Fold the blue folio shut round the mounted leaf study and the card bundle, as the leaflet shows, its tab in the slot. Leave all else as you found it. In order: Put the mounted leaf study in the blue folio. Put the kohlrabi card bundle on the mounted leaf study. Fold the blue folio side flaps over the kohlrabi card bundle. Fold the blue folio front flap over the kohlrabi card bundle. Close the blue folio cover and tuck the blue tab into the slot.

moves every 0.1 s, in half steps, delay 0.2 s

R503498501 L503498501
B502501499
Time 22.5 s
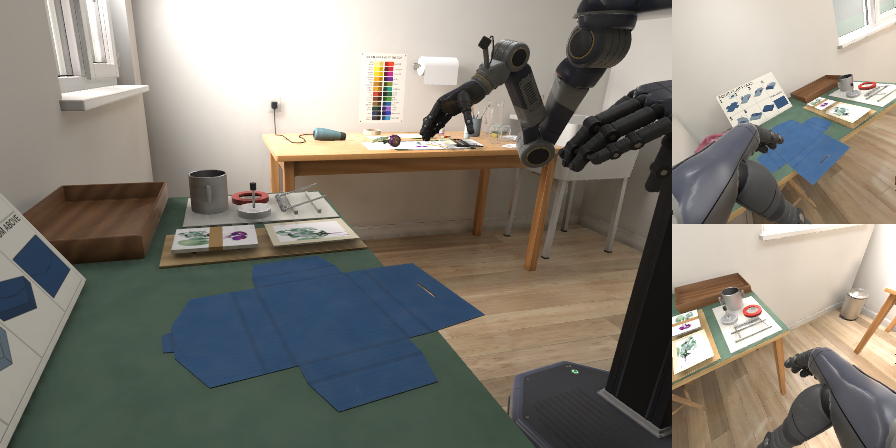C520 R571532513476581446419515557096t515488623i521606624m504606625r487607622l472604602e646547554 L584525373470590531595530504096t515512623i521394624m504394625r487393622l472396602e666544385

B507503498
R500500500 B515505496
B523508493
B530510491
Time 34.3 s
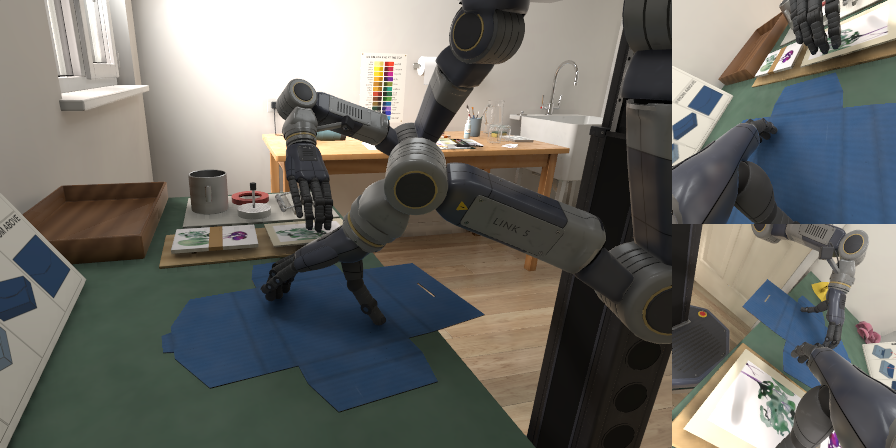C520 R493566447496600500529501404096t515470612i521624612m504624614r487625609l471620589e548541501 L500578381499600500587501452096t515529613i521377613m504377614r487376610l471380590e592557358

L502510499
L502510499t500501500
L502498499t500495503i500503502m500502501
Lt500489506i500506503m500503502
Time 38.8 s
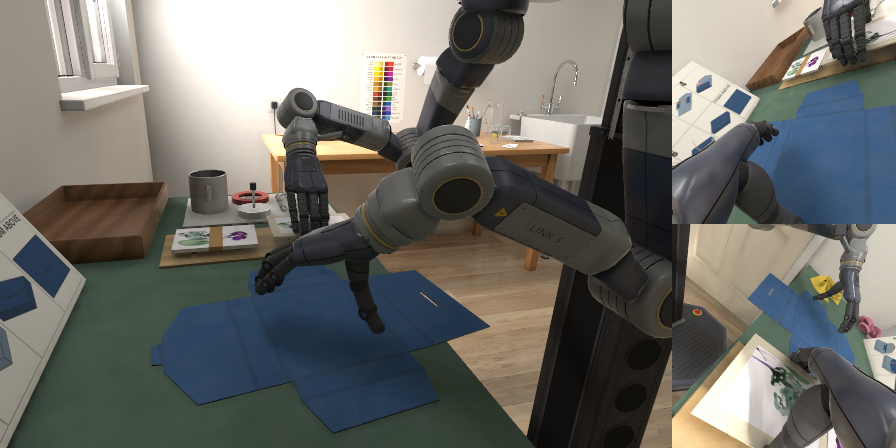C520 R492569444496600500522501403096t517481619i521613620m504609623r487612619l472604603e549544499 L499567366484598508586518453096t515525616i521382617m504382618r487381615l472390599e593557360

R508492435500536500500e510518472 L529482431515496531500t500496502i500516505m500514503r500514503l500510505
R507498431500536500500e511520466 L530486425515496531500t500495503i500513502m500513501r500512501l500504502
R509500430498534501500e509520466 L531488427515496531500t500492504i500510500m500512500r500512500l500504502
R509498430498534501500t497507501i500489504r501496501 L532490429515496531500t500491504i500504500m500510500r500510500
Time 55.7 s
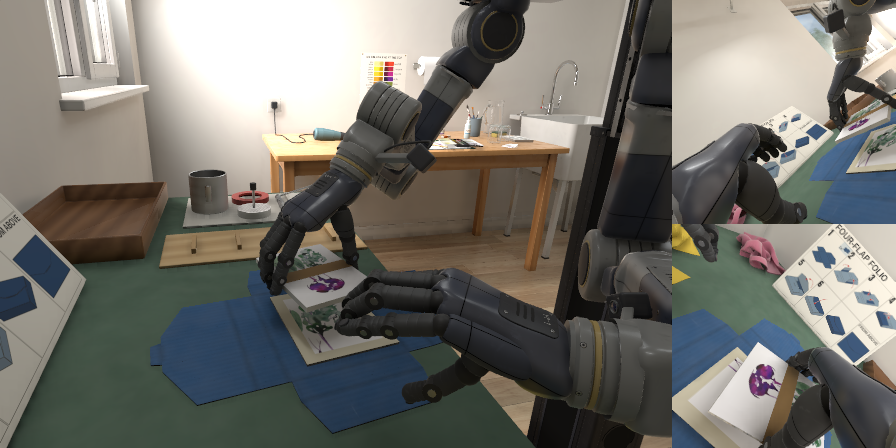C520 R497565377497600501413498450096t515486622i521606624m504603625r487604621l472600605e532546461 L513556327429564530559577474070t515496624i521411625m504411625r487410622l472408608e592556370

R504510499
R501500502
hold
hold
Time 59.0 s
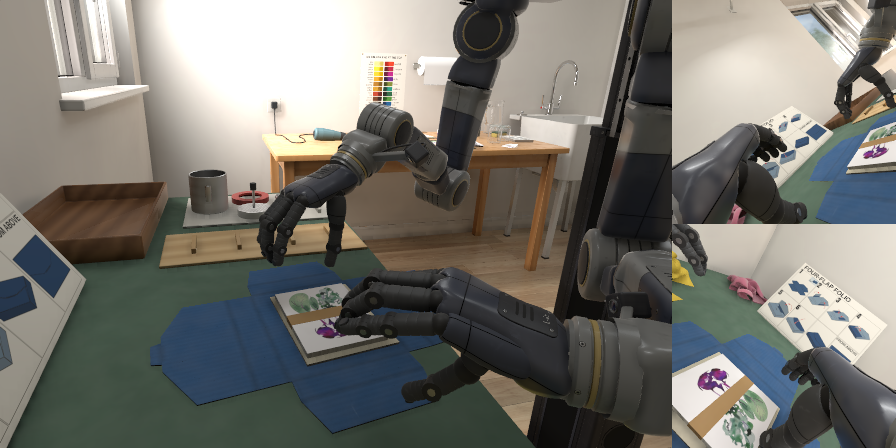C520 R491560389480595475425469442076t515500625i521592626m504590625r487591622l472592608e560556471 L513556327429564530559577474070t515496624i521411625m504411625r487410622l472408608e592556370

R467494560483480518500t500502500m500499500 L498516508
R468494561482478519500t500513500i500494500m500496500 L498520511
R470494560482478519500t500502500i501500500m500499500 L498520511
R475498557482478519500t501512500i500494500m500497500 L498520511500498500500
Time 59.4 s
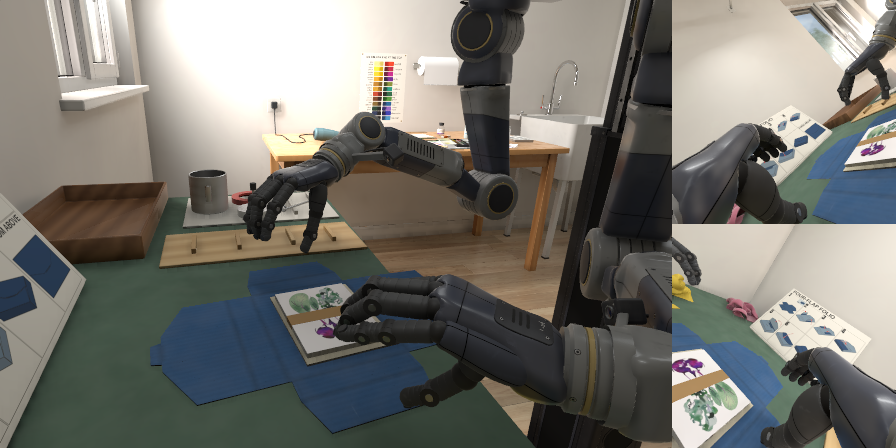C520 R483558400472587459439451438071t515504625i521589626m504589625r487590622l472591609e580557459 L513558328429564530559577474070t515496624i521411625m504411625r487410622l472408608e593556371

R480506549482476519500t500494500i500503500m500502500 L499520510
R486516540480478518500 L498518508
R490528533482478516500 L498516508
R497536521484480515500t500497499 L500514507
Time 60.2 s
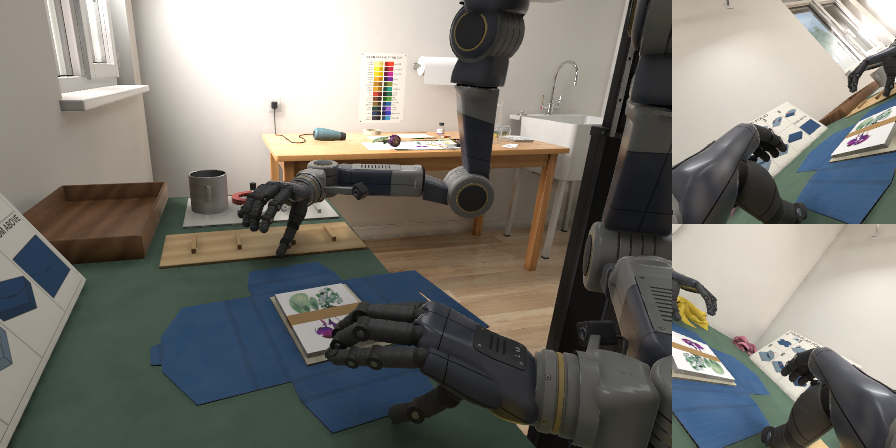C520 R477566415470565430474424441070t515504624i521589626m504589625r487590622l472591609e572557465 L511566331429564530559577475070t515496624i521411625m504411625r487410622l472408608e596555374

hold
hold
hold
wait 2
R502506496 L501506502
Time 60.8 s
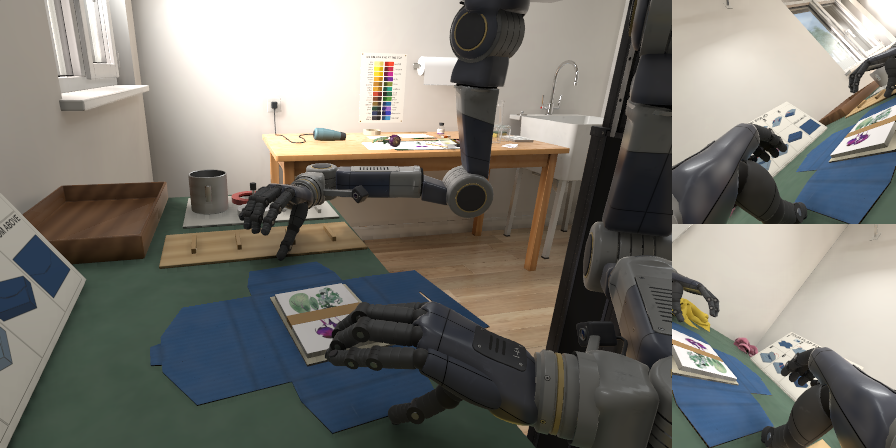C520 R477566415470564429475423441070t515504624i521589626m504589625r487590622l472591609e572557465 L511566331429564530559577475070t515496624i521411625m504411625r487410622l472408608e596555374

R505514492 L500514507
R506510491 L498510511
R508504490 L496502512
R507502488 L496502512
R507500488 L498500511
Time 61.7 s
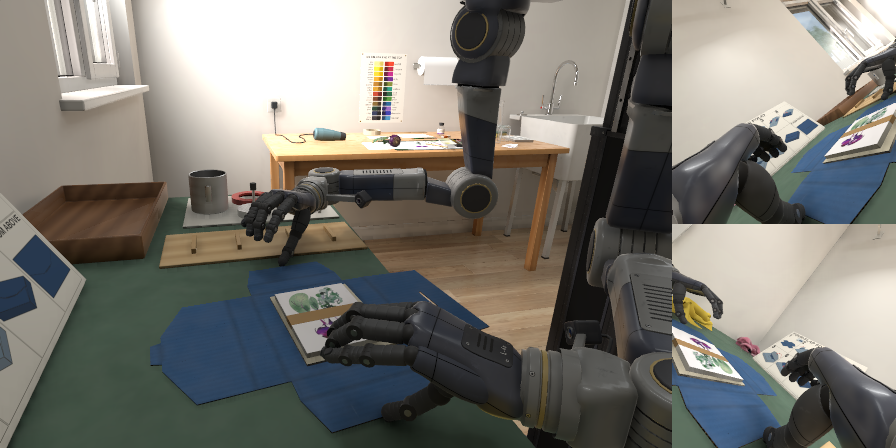C520 R479568412470565430475424441070t513504624i521589626m504589625r487590622l472591609e573557464 L510568335429564529559577475071t513496624i521411625m504411625r487410622l472408608e597554375

R504486495 L499484503
R504478495t505503500 L501478504t505497501
R506470491 L499472510t505496501
R509468485t506505500 L497468517
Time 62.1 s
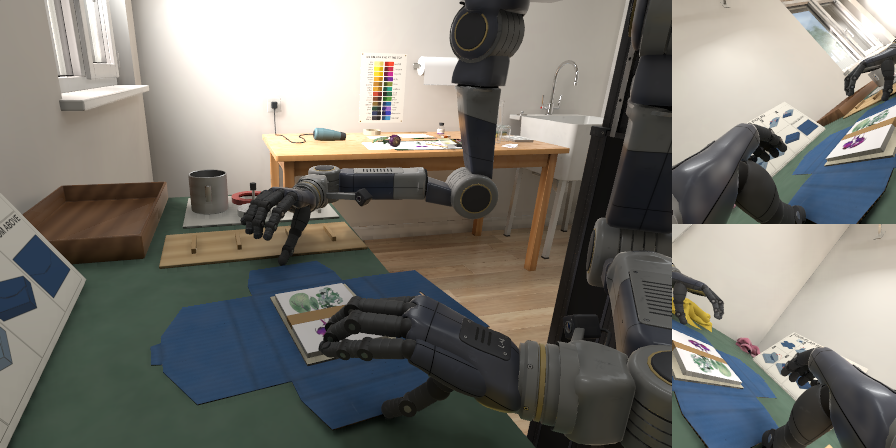C520 R479566412470565430475424440073t512501624i521589626m504589625r487590622l472591609e573557464 L510566335429565529559576474073t513499624i521411625m504411625r487410622l472408608e597554375

R514470477 L492470524t506495501
R515472469t508507501 L489474531t507494501
R518478462t509507501 L486478538t508493501
R517486460t507506501 L485486539503500501500t507495500
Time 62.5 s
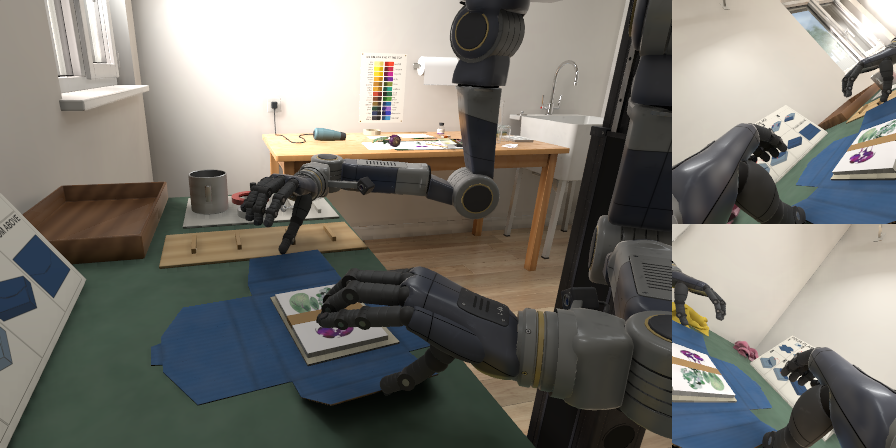C520 R480560410470565430475424440074t511500624i521589626m504589625r487590622l472591609e574557463 L509560337429565529559576474074t512499624i521411625m504411625r487410622l472408608e599553376

R517496460 L485496539
R516502466t503500500 L487502535
R515508471t501498500 L493508529t501501500
R512512478t500497500 L494512520t500502500
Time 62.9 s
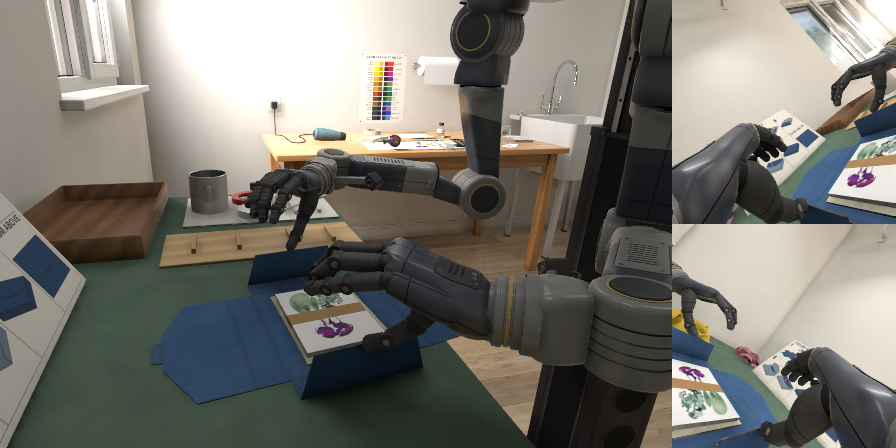C520 R483557401470565430475424440066t519509625i521589626m504589625r487590622l472591609e576557461 L506557345430565530560576475066t519492625i521411625m504411625r487410622l472408608e603552379

Rt499497500 L498508511t499503500
R502502499t498497500 L501502504
R501500502t497497500 Lt498503500
Lt498503500
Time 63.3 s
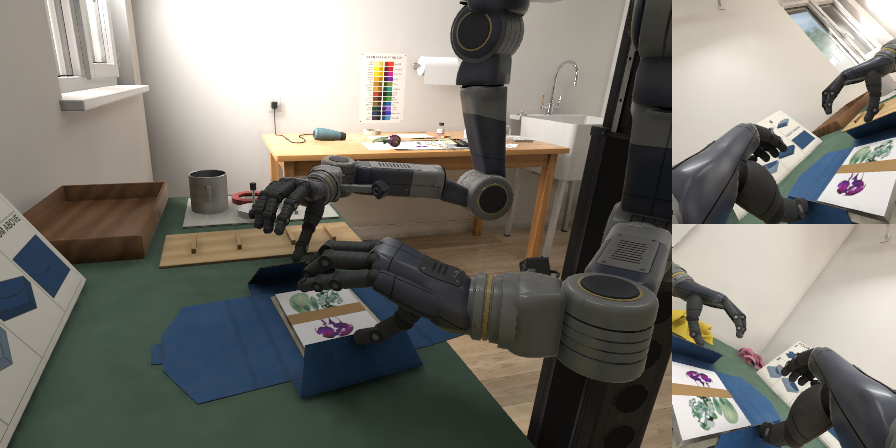C520 R485559397470564429475424441067t519507625i521589626m504589625r487590622l472591609e578557459 L504559350429564530559577475067t519493624i521411625m504411625r487410622l472408608e605551381

Rt498498500 Lt498503500
Rt499498499 Lt498502500
Rt499499499
hold
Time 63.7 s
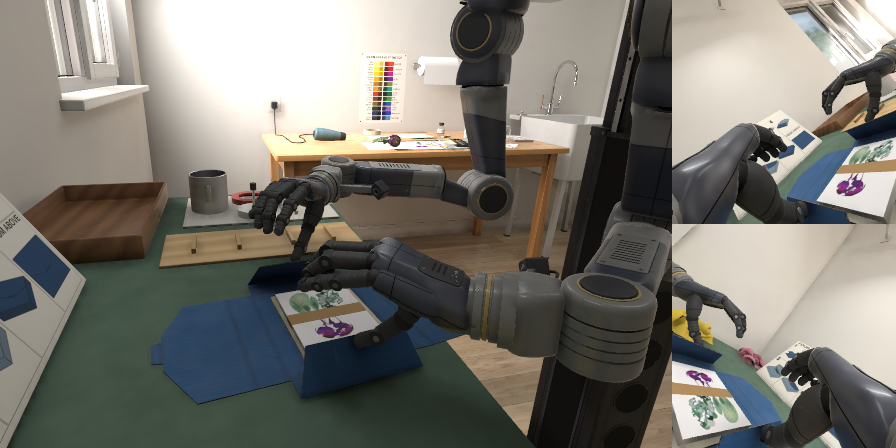C520 R485559397470564430475424441070t516504625i521589626m504589625r487590622l472591609e578557459 L504559350429564530559577475070t516496625i521411625m504411625r487410622l472408608e605550381

hold
R501502502 L503502498
R495516515 L507516486
R490530525 L513532472
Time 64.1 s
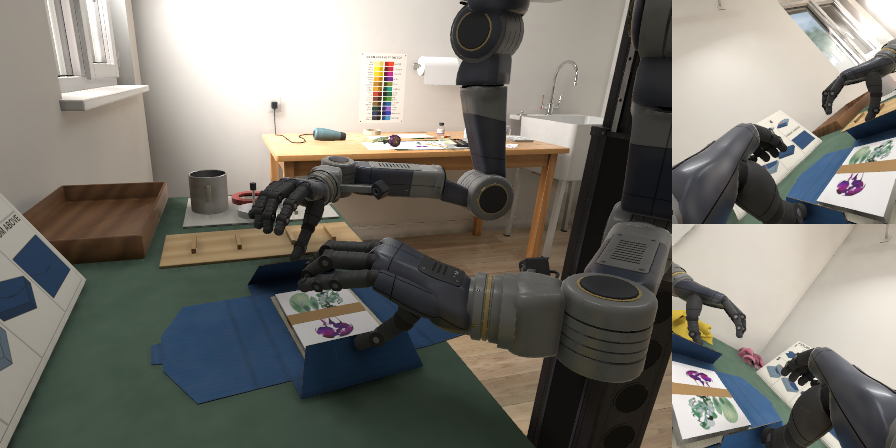C520 R485559397470564430475424441071t515503624i521589626m504589625r487590622l472591609e578557459 L504559350429564530559577475071t515497624i521411625m504411625r487410622l472408608e605550381

R490534525 L512536475t500499500
R493530519t500500501 L510532482t501499500
R498522511 L507522488
R501514504t501501501 L504514495
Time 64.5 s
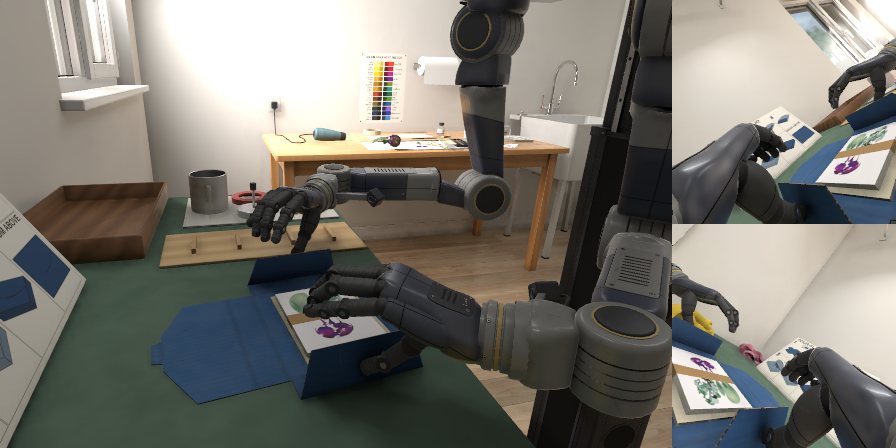C520 R483564401470564429475423441071t514503624i521589626m504589625r487590622l472591609e577557460 L506565345429564530559577475071t514497624i521411625m504411625r487410622l472408608e603551380

R503506498 L501508502
R506504494t501501500 L500502507
R505502490 L498502511t500501500
R506502487 L496502512
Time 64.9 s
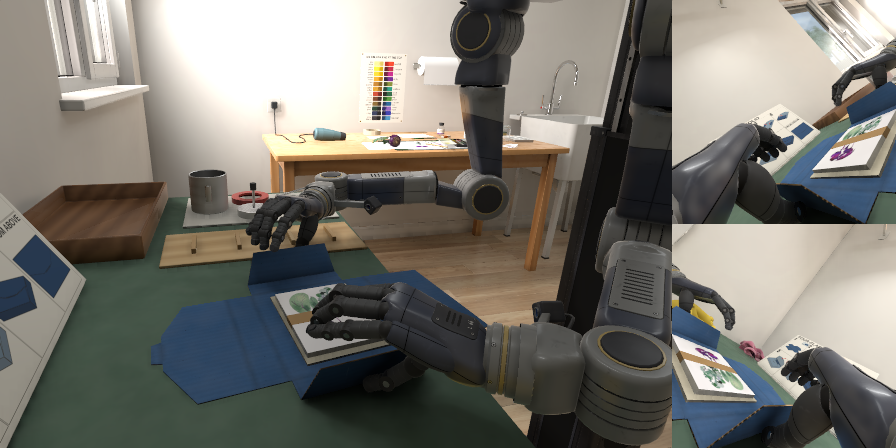C520 R482568402470564430475423441070t514505625i521589626m504589625r487590622l472591609e577557460 L506568344429564530559577475069t515495624i521411625m504411625r487410622l472408608e602552379

R505500490 L497500509t502502500
R505498492t503499500 L497500507
R505494492 L499496506t504502500
R506488494t504500500 L499490506
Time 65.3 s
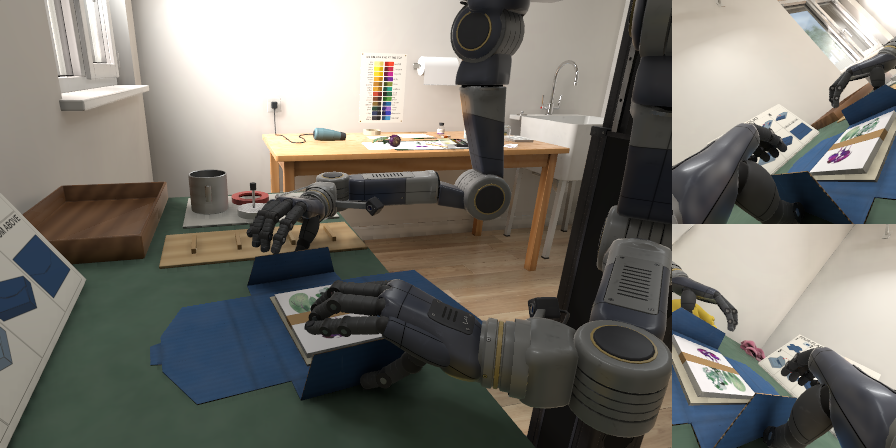C520 R483568401470565430475424440069t513505625i521589626m504589625r487590622l472591609e577557460 L506568346429565529559576475070t512495624i521411625m504411625r487410622l472408608e603551380

R506482494t505501500 L499482506t505500500
R508476490 L499476510
R511474483t505503500 L497474517
R512476478 L492476524t504496501
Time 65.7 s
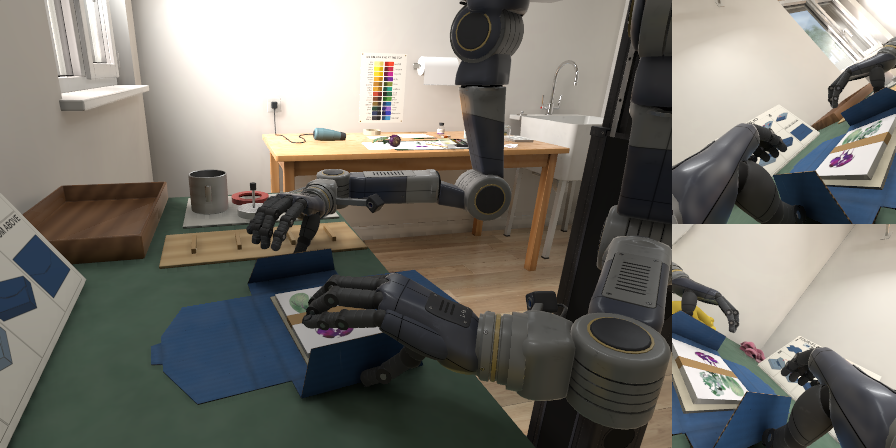C520 R483566400470565430475424440072t513502624i521589626m504589625r487590622l472591609e578557459 L505566346430565529560576475073t514498624i521411625m504411625r487410622l472408608e603551380

R515482469t506505501 L488482532t505495501
R516492463t506505501 L486492538t507494501
R515504461t506504501 L485506536
R511510469e513498484 L484514530
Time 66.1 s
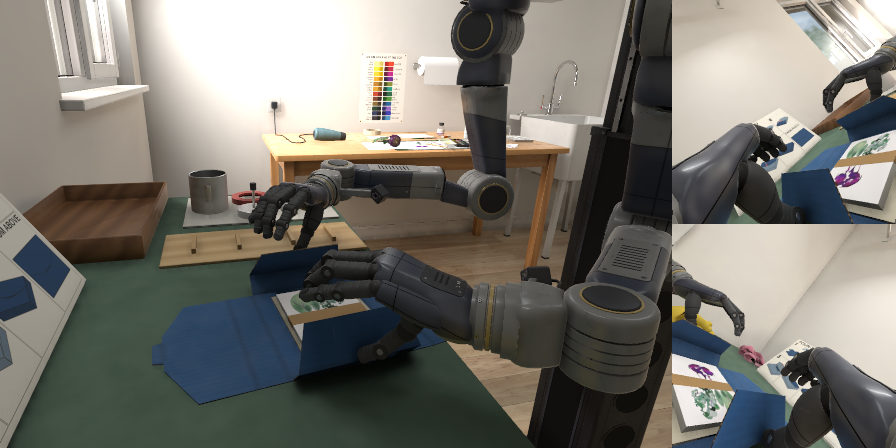C520 R485561397470565430475424440071t513503624i521589626m504589625r487590622l472591609e578557459 L504561350430565529560576474074t512499624i521411625m504411625r487410622l472408608e605550381

R512502478t502498500e513498484 L488502522
R514488488t501497500 L490490514t500503500
R522486493t499497500 L484486508t499502500
R528490499t497500500i500498500m500498500r500497500l501498501 L476488504500500500500t498505500i500497500m500497500r500497500l500498499
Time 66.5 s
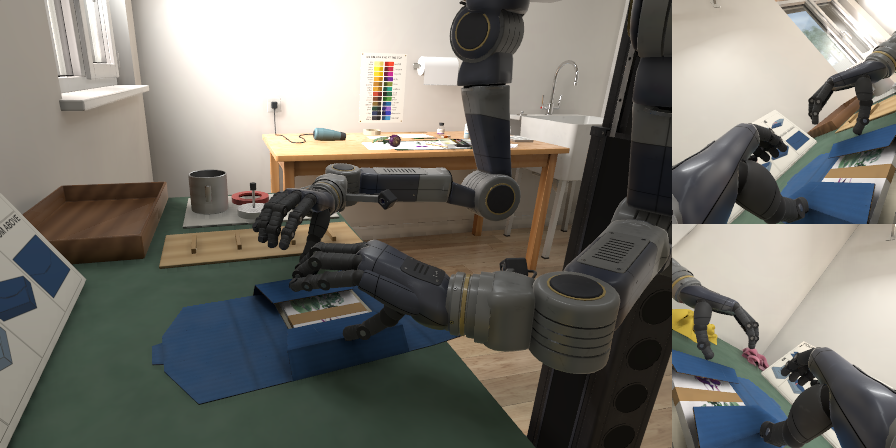C520 R487561390470565430474424441067t518507625i521589626m504589625r487590622l472591609e581556457 L501562356430565530560576475068t519493625i521411625m504411625r487410622l472408608e608549382

R534496504t497504500i500499500m500499500 L466492499496506493500t497506500
R537502509t498515499i500494500m500496500r500495500l500496500 L458496499494510487500t497507500i500497500m500497500r500497500l500497499
R532506508t501528496i500488499m500493499r500496500l500497500 L461498499492514484500t498507499i500497500m500497500r500497500l500497499
R523506506t502531494i500484499m500489499r500495500l500496500 L469498504490518480500t498508499i500495500m500495500r500496500l500497499
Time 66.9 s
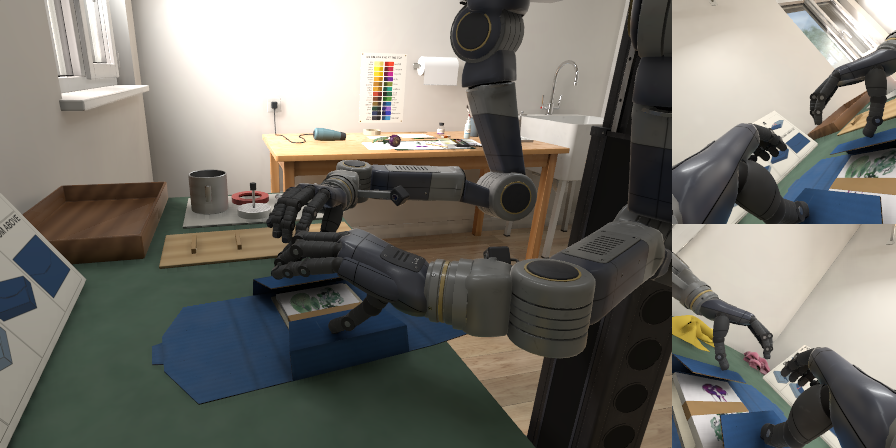C520 R493559390470564429475423441066t516507625i521588626m504588625r488588622l473590609e587555450 L495559357432566530561575473074t517497625i521409625m504408625r487408622l472407608e605552377

R514504507t502524493i500483497m500488498l500497500 L477498508490520480500t498508499r500496500l500497499
R507504507t498483503i500502501m500498501r500495500l500496500 L483500511488518482500t498507499i500496500m500496500r500496500l500497498
R503504505i500507501l500497500 L487500513485520481500t499506499i500496500m500496500r500496500l500497498
R503504505t498478504i500506501m500501501r500495500l500496500 L488502515485520481500t499506499i500495500m500495500r500495500l500495498
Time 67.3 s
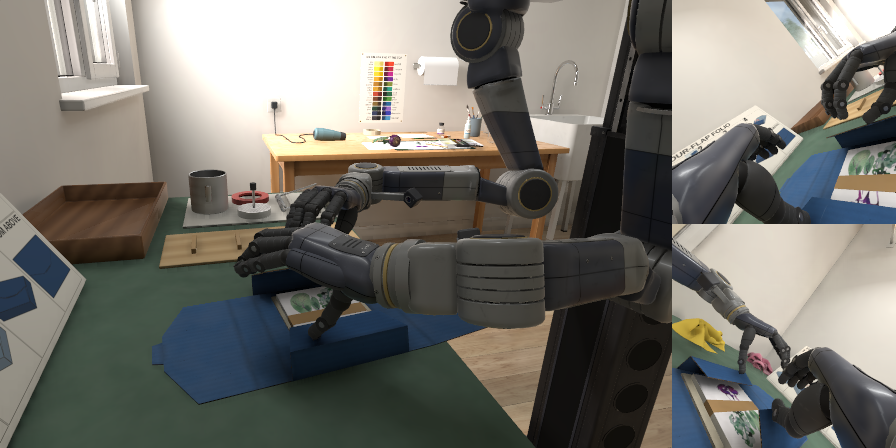C520 R498561391470564429475423441020t517539619i521571624m504577624r488583622l473585609e593552445 L488560358446577533566563460087t515506624i521404625m504404625r487404622l472403606e595556365

R503504505t499489501 L490504514485520481500i500496500m500495500r500495500
R503506505t500499500i500497500m500496500r500496500l500496500 L491506515486520483500t500504498i500497499m500495500r500495500l499494497
R503504505t501508500i500497500m500499500l500497500 L492506517485522484500t500503498i500498499m500496500r500496500l500496498
R503504505t502519497i500493499m500497499 L493508519482522483500t500505498i500495498m500495499r500495499l500495497
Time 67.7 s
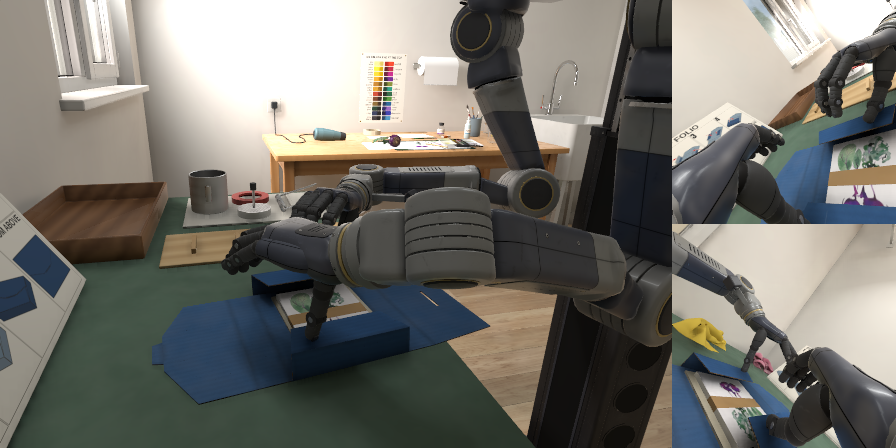C520 R499562392470564429475423441045t515517624i521577625m504577625r488578622l473580609e593552444 L486561361463588531567548443096t515513623i521397625m504398625r487398622l472400604e585557355

Rt502528492i500487497m500494498 L496510519482522483500
Rt499495500i500501500m500499500 L499512520481522486500t500506498i500491496m500495497r500495497l500496497
L500512519481522486500i500492496l500497498
Rt499481504 L503514519481524486500r500497498l500497498
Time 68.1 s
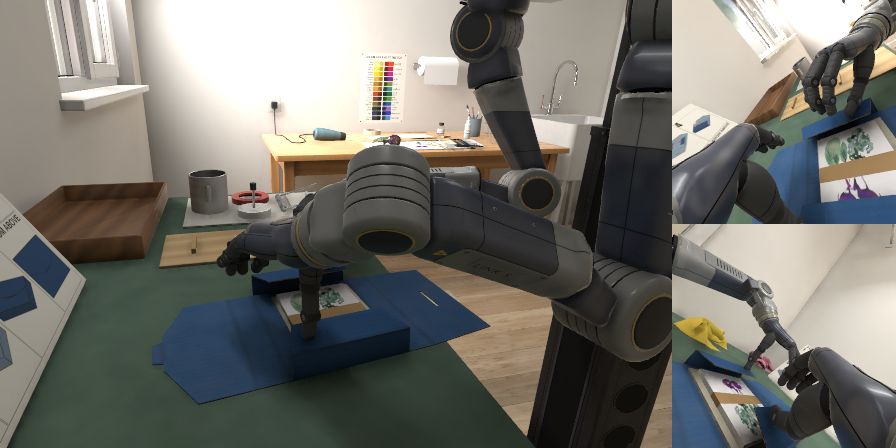C520 R499563393470564430475424441022t516534622i521569624m504573624r488575622l473577609e593552444 L485563364480595524561531427096t515518621i521397625m504393625r487392621l472394601e575556348

Rt500490502 L506516520480524487500t500503497i500492495m500496498r500496498l500496497e465486475
Rt500494501 L507518517478524488500t500500499m500498500r500499500l500498499
L507514514483518492500t500503496i500493495m500496498r500496498l500496497
L504510514487512494500t500501497
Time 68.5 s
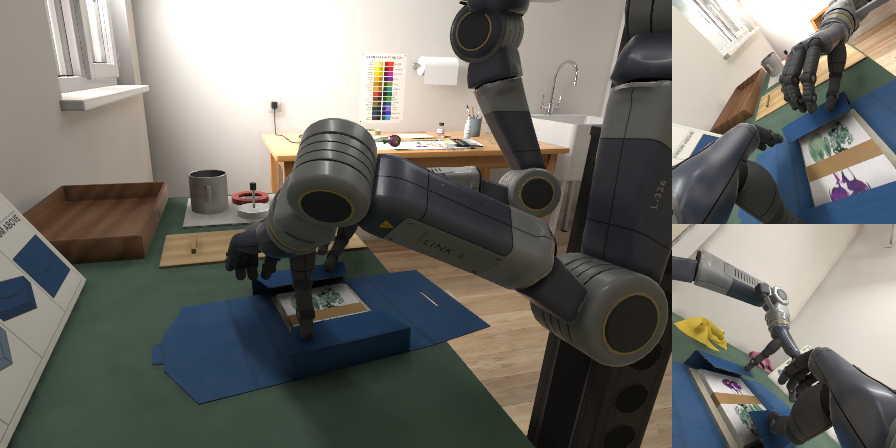C520 R499563393470564430475424441038t515520624i521574625m504574625r488575622l473577609e593552444 L486567368494599511549513414096t515522619i521392623m504389622r487388618l472391599e567554343

L503506508t498500497i500497497
Lt496499499
Rt500501500 Lt500499502
Rt500502500 Lt502496503i500503501m500502500
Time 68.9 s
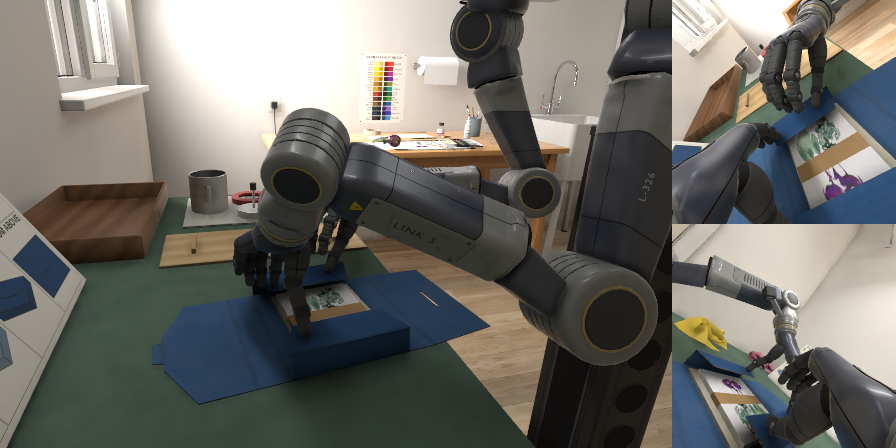C520 R499563393470564430475424441042t515517625i521574625m504574625r488575622l473577609e593552444 L487570370499600501541501409096t515522616i521386619m504385620r487384617l472387596e563552341

Lt503487506i500507503m500505501
Lt501482506i500510504m500506502
Lt500487504m500504501
Li500502501m500501500
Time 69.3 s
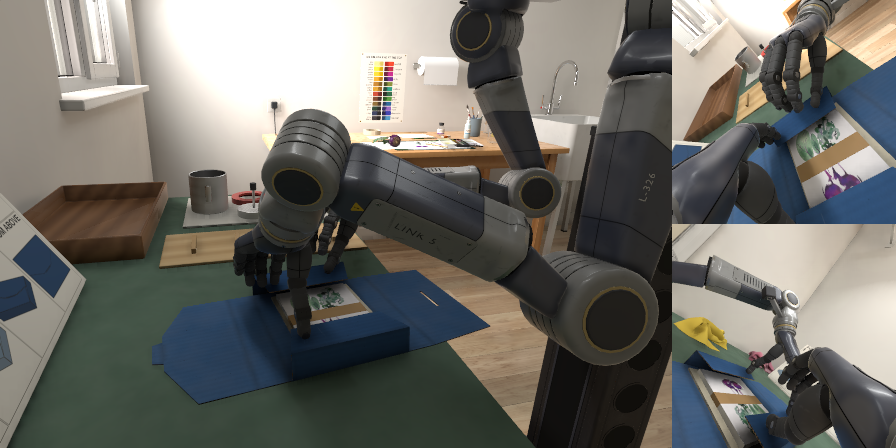C520 R499563393470564430475424441041t515518625i521574625m504574625r488575622l473577609e593552444 L487570370499600501541501409096t515517619i521388620m504386620r487384616l472387596e563552341

Lt500502500i500497499m500499500
Re500504514 Lt500507498i500495498m500497499
Re500506529 Lt500509498i500495498
Re498506530 Lt500508497i500496498m500497499
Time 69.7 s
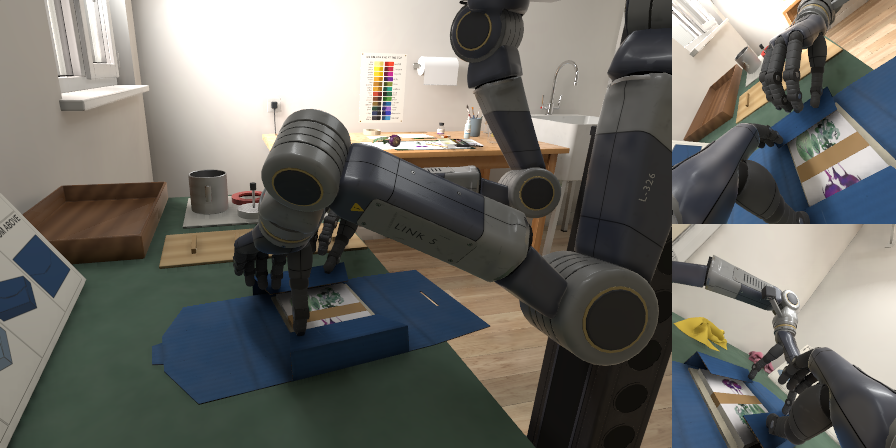C520 R499563393470564430475424441040t515519625i521574625m504574625r488575622l473577609e593552444 L487570370499600501541501409096t515505623i521394622m504390621r487384616l472387596e563552341

Re499506527 Lt500507498i500497499
R506496501e501504523 Lt500505498i500498499
R527482497e524492504 Li500498499
R553466494e550480489 Lt500503499m500499500
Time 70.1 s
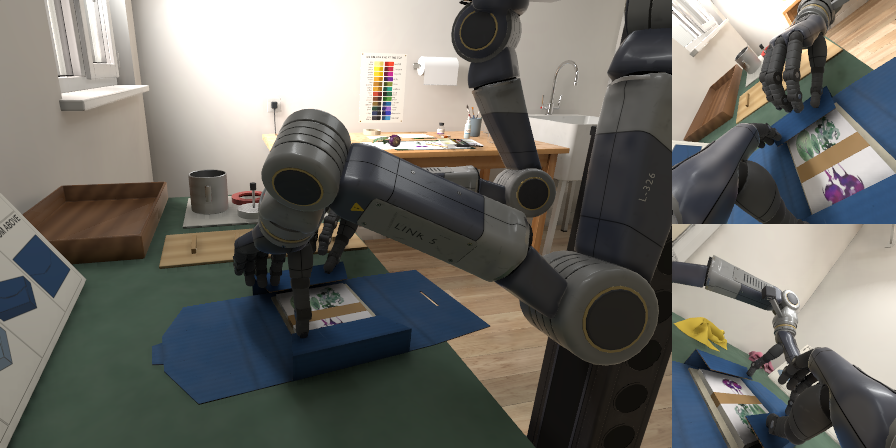C520 R499563393470564429475424441040t515519625i521574625m504574625r488575622l473577609e593553450 L487570370499600501541501409096t515515620i521388620m504387620r487384616l472387596e563552341

R576472496e574466482
R590488499e587454494
R595502500e589446511
R595510503e586442522 Lt500501499
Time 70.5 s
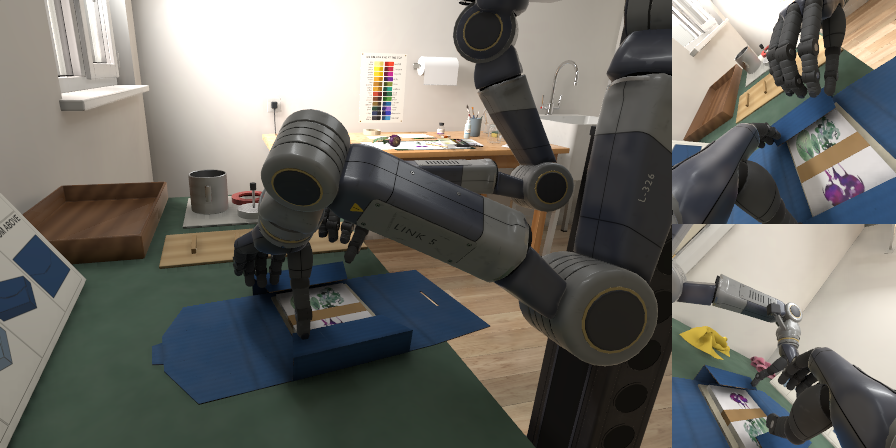C520 R509558392470564430475423441040t515519625i521574625m504574625r488575622l473577609e604548449 L487570370499600501541501409096t515519619i521386619m504386620r487384616l472387596e563552341

R594512505
R593514504 Li500499500
R591520500e562428514 Lt500499500i500500501
R584530500e549440530 Lt500497501i500502501
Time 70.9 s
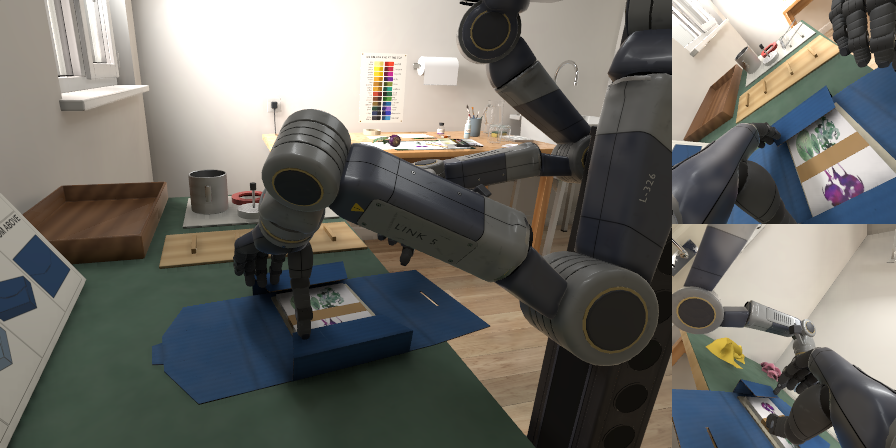C520 R530559393470564430475423441040t515519625i521574625m504574625r488575622l473577609e623535451 L487570370499600501541501409096t515519618i521386619m504385620r487384616l472387596e563552341

R559546502e524470522 Lt500498501i500502500
R530554502 Lt500500501
R513538501 Li500499499
Lt501499500
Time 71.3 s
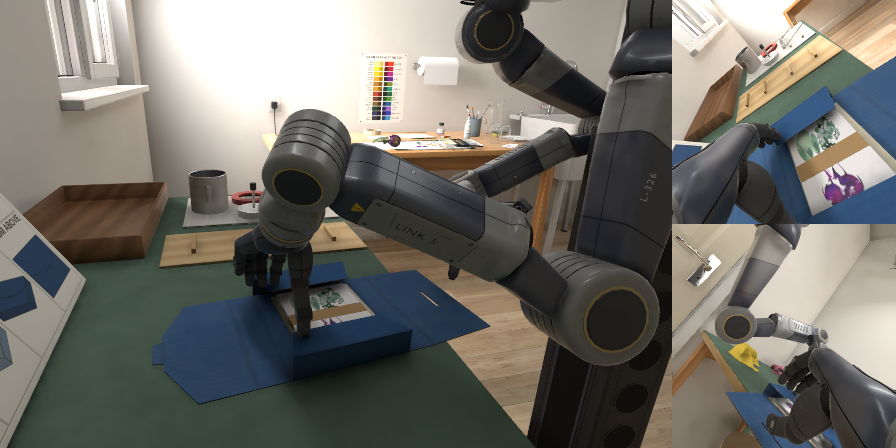C520 R547566393470564430475423441040t515519625i521574625m504574625r488575622l473577609e634522455 L487570370499600501541501409096t515518619i521388620m504385620r487384616l472387596e563552341

Lt500497501i500501501m500501501
Lt500499500i500500501m500501500
hold
hold
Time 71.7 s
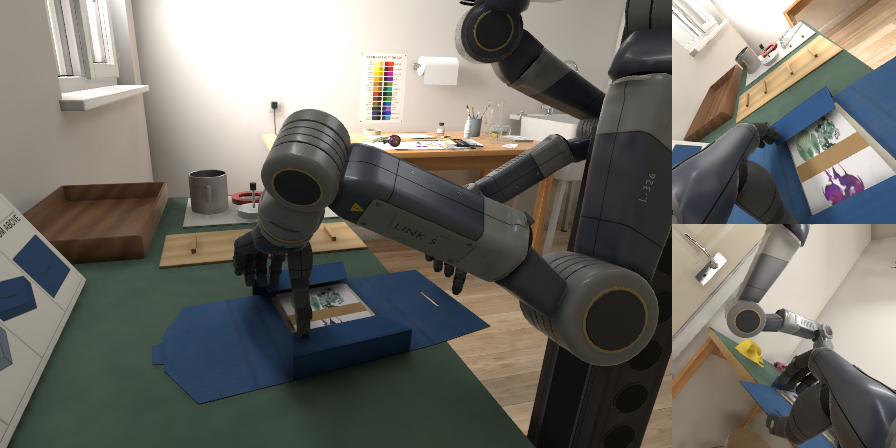C520 R548571393470564429475423441040t515519625i521574625m504574625r488575622l473577609e633523455 L487570370499600501541501409096t515517619i521387619m504385620r487384616l472387596e563552341

Lt500501500m500499500
Lt500502499i500499499
R499508498
R496524498 Lt500503499i500498499m500498500r500499499l500499499
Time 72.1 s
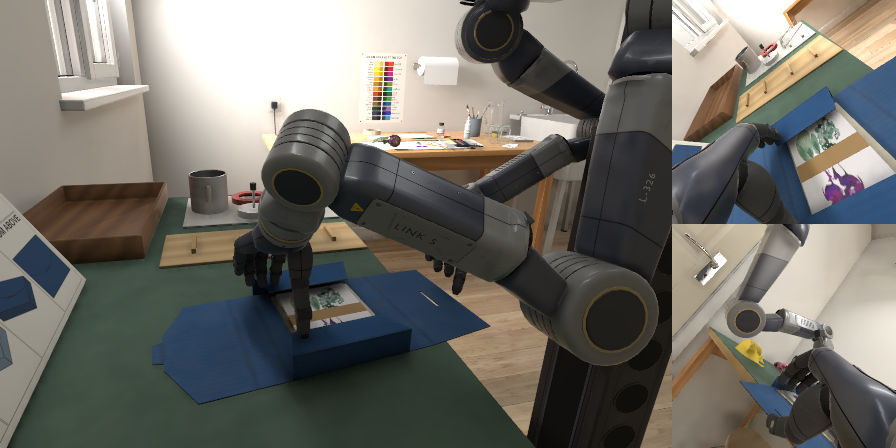C520 R548571393470564430475424441040t515519625i521574625m504574625r488575622l473577609e633523455 L487570370499600501541501409096t515517619i521387620m504386620r487384616l472387596e563552341

R491528497 Lt499504499i500497499m500498499l500498499
R484520494 Lt499504498i500497498m500497498r500498499
R480508492 Lt499504498
R478498493 Lt498503498i500499499l500499499
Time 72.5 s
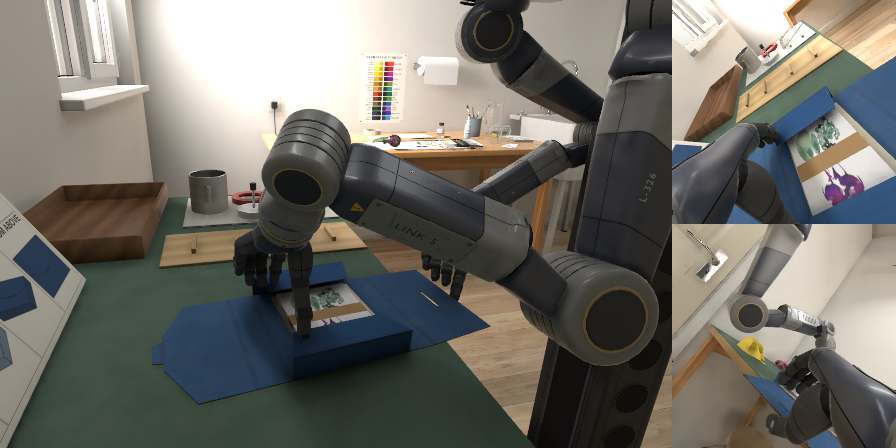C520 R547575392470564429475424441040t515519625i521574625m504574625r488575622l473577609e631526454 L487570370499600501541501409096t515520618i521385619m504384620r487383616l472387596e563552341

R485486495 Lt501502499
R493470497
R499460498
R496456498 Lt502500500m501500500
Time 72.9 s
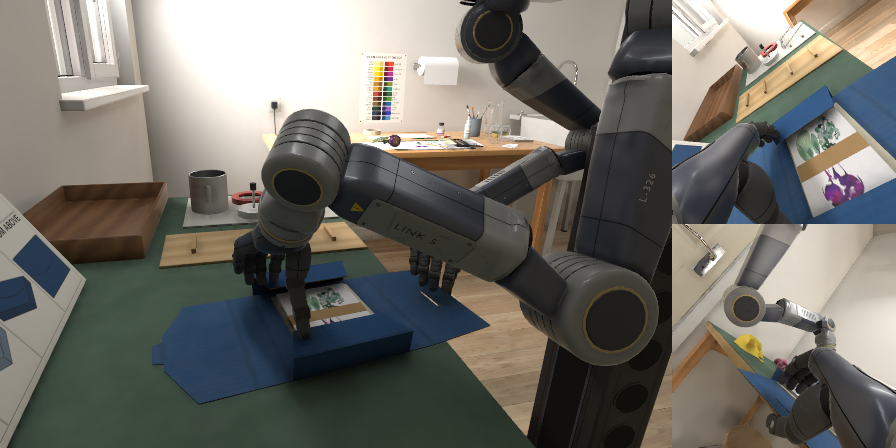C520 R542575390470564430475424441040t515519625i521574625m504574625r488575622l473577609e628530454 L487570370499600501541501409096t513524616i521383617m504382618r487382615l472386595e563552341

R491452497
R488452496t500501499
R483452492
R475450490
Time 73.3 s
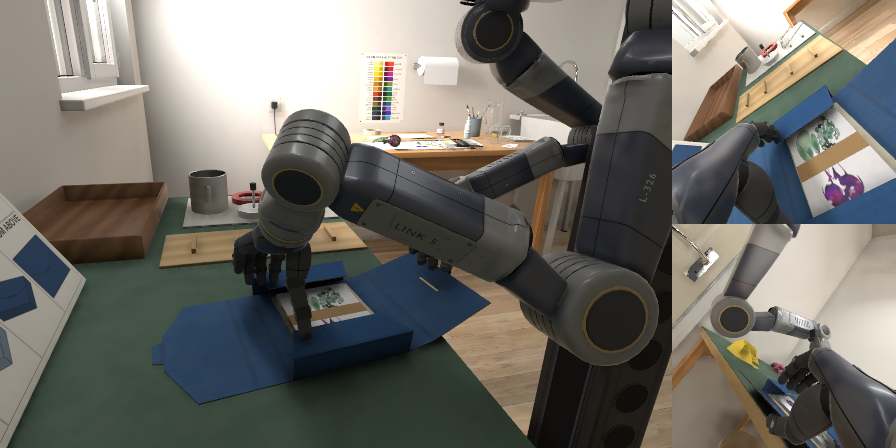C520 R541566390470565430475424441040t515519625i521574625m504574625r488575622l473577609e630528455 L487570370499600501541501409096t515524616i521383617m504382618r487382615l472385594e563552341

R465450487 Lm500500501
R456450484t500502500 Lt501499500
R445452478
R436456475e436558489
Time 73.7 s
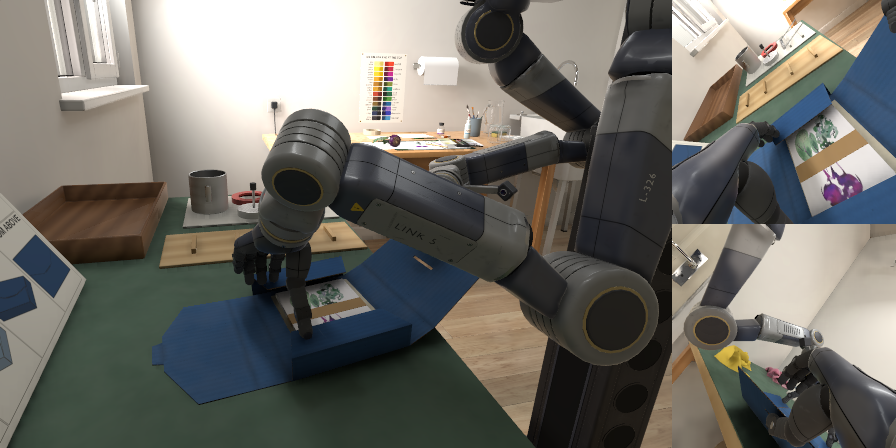C520 R535555387471565430475424441040t515519624i521574625m504574625r488575622l473577609e627531456 L487570370499600501541501409096t515524616i521383617m504382618r487382615l472385594e563552341

R433466474 Lt502500500
R435478473t499501500 Lt501500501m499501500
R445488478
R458494487t499501500
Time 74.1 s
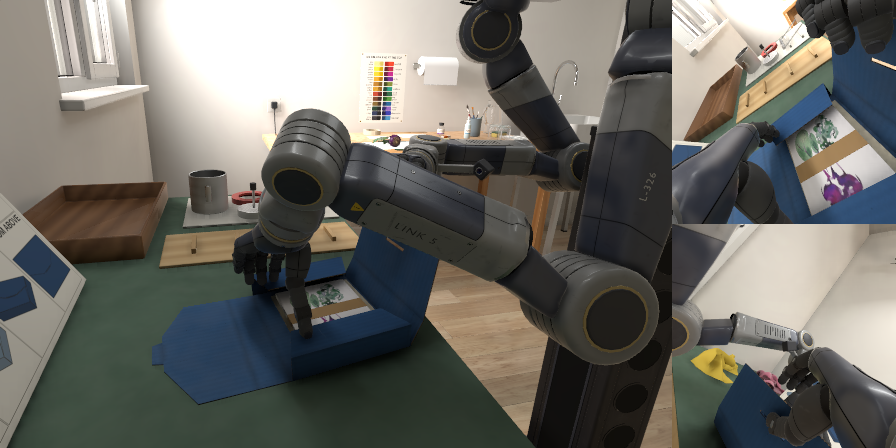C520 R521546382471565430475424440040t516519624i521574625m504574625r488575622l473577609e613544455 L487570370499600501541501409096t516523616i521383617m504382619r487382615l472385594e563552341

R471500493t499501500 Lt499500500
R478504493t499501501
R481508493
R481514493
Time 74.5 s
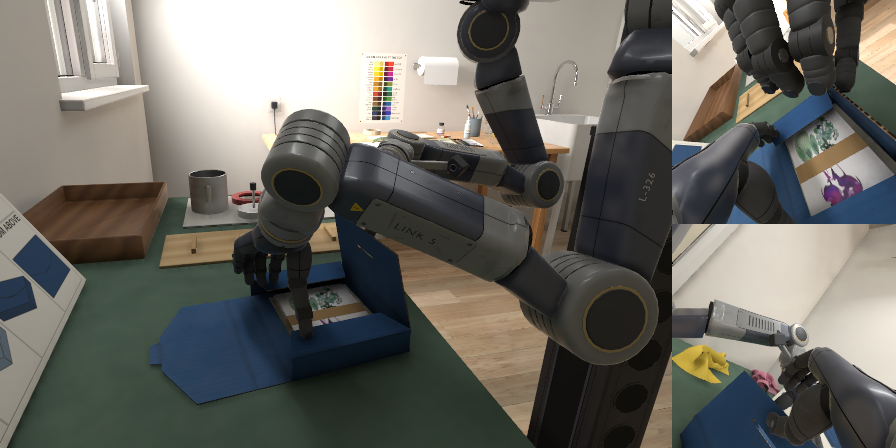C520 R511544378471565430475424441039t516520624i521574625m504574625r488575622l473577609e600551456 L487570370499600501541501409096t516524617i521383617m504383619r487382615l472385594e563552341

R484524494t498500500 Lm501500499
R485532495t498499500 L498500501t499499500
R492538498t499498500 L497500499
R505540504t499497500 L494500499
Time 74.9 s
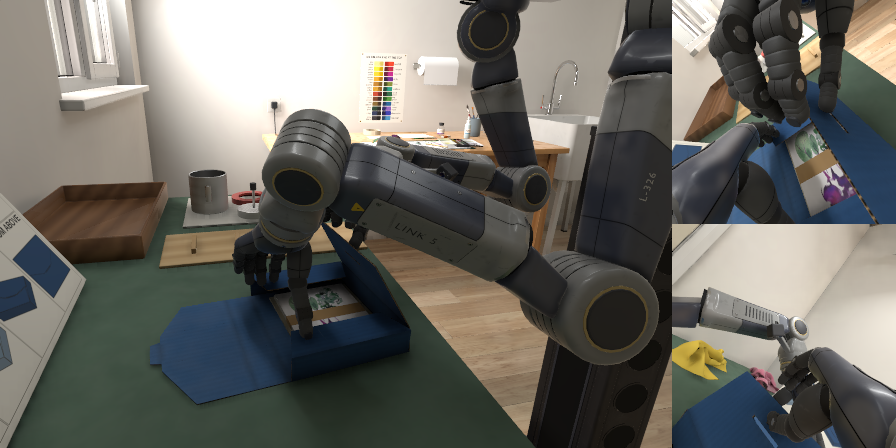C520 R507548377471565429475424441038t515521625i521574625m504574625r488575622l473577609e595553458 L487570370499600501541501409096t516524617i521383617m504383619r487382615l472385594e563552341

R523538509 L494498499t499500500
R536536515t500496500 L497498499m500500501
R541534516506506498500t500496500e559472481 L499500498
R540534514517512493500e562468481 L500500500
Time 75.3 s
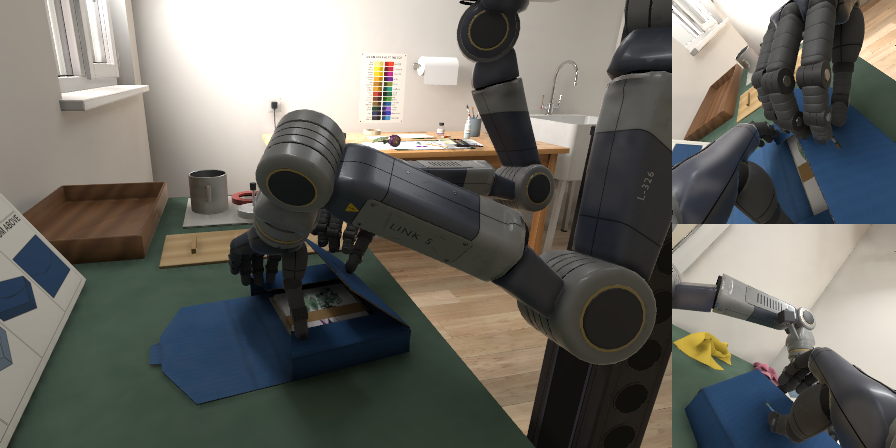C520 R508556377470564429475423441037t514521625i521574625m504574625r488575622l473577609e598552457 L485570370499600501541501409096t515523617i521383617m504383618r487382615l472385594e562552341

R528536510524516489500t500495500e549472487 Lt497502499i500498499m500498499r501498498l500498499
R511536502523518487500t500497500e530480488 L501496502
R501532497520516487500t501500500 L500488500t497502499i500498499r500499499
R495526496517512489500t501502500r500497500 L497478499t500501499i500499499
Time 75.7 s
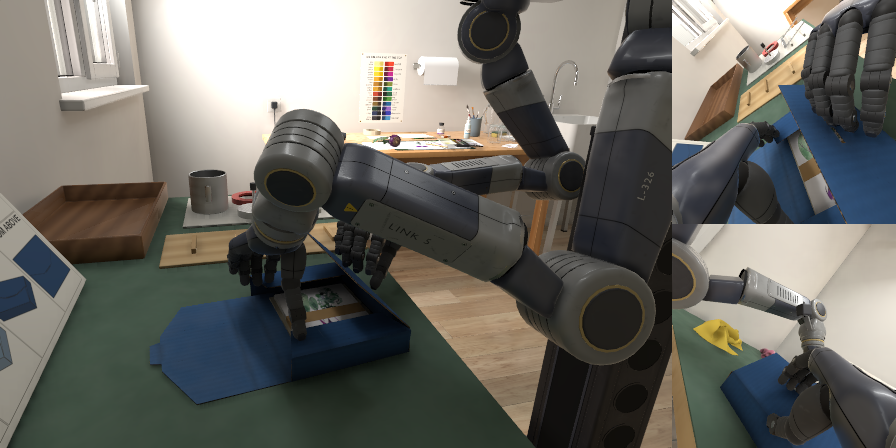C520 R515564380468573439466431435041t514518624i521574625m504574625r487577622l473577609e610545453 L485570369499600501541501409096t514524617i521382617m504382619r487382615l472385594e561552341

R493518497511508495500 L498476501t503500500
Li500501500
hold
R501500502
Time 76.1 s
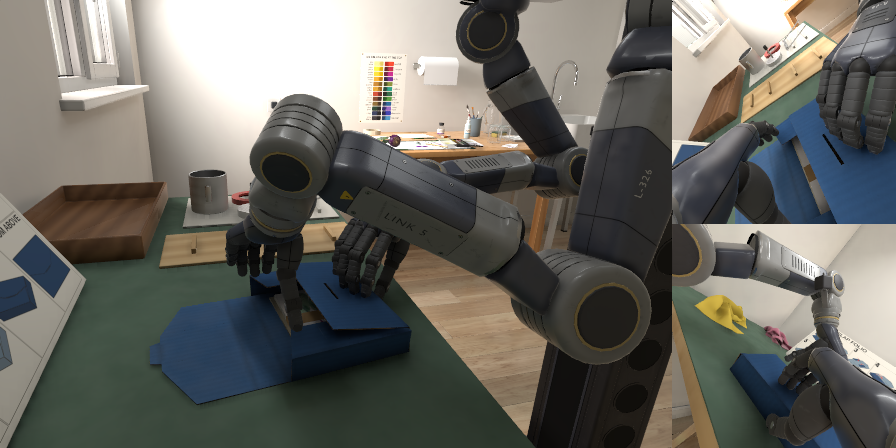C520 R514570380468582452456442431041t515519624i521574625m504575625r487575622l473577609e612544450 L485566369499600501541501409096t513526615i521381616m504381618r487380614l472385594e559551340

Rm500499501
Li499501501m500501500
Lt500497502i498503503m499517503r500509503l499500500
Rr500501500 Lt502493505i496508506m500554492r500543502l501521511
Lt500489506i495511506m501568470r502572478l504555507
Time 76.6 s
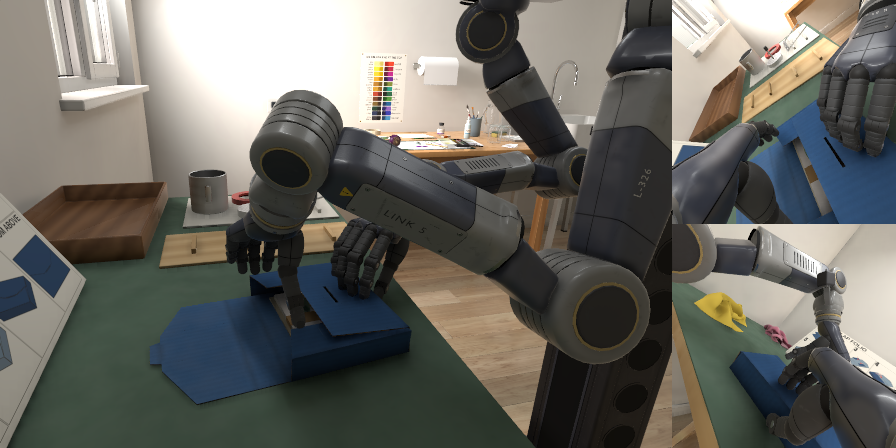C520 R514571380468582452455442431040t515519624i521574625m504574626r487574622l473577609e612544450 L485566369499600501541501409096t515525616i521382616m504381618r487380614l472385594e559551340

Lt502490505i496510505m502553456r502565453l507572480
Lt499493503m502523470r504534456l505551457
Lm501505487l504520459
Lm500501494l500501482
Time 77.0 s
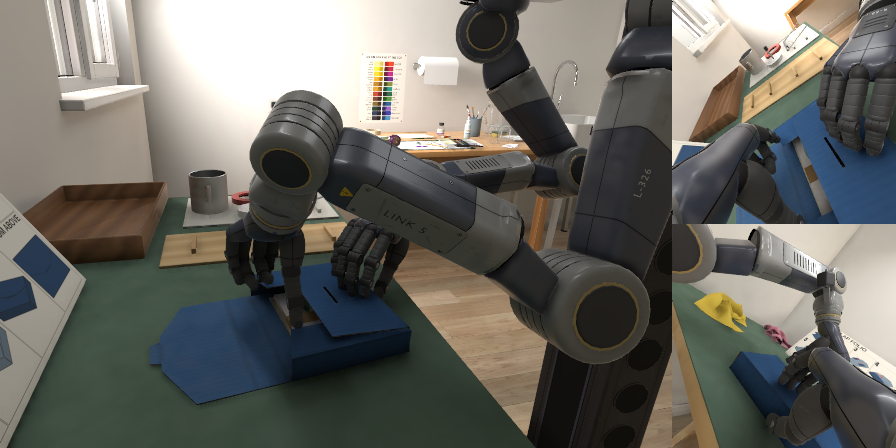C520 R514571380468582452455442431040t515519624i521574625m504574626r487575622l473577609e612544450 L485566369499600501541501409080t516516622i516392623m505450591r489452594l474441601e559551340

Rm500500499 Lr500500495l501500494
L493494497500496500500t500492501i500508501
L479486490499488498500t500488501i500512501
Rm500499500 L467482486499480498500t500488501i500512501
